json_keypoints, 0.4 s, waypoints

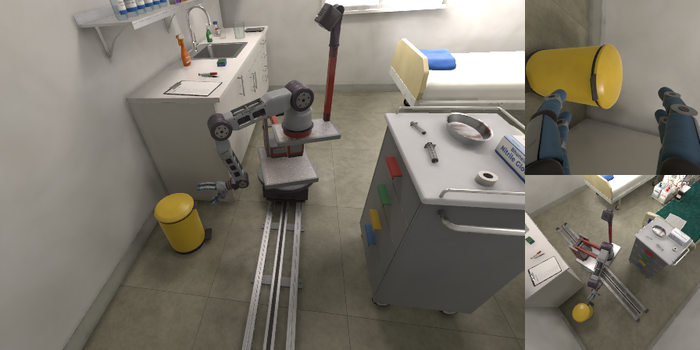R 376 -580 442, -5 -94 -35, -1 -35 94, 126, tips 19 -74 147, 18 74 147, -18 74 147, -18 -74 147. Base. Camera 1495 -299 1493, -76 5 -65, 13 99 -7
{"arm": {"points": [381.8, -467.6, 484.2, 377.4, -554.6, 374.0, 375.3, -605.4, 511.0], "thumb": [18.8, -73.9, 146.8], "index": [18.4, 73.9, 146.8], "middle": [-18.4, 73.9, 146.9], "ring": [-18.4, -73.6, 147.2]}, "base": [0.0, 0.0, 0.000]}

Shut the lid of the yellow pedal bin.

{"done": true}
